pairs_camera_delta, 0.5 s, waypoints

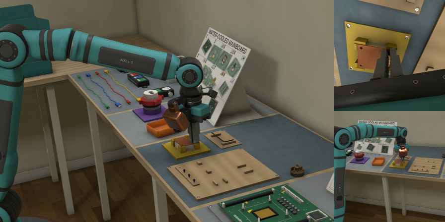R 89 89 1799, 9 93 35, 72 19 -67, 6. Camera 763, -8 -93 -35

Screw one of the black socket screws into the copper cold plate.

position x=+0 y=+0 z=+0 rotation rx=+1.0 ry=+12.3 rz=+4.6 grip=+15
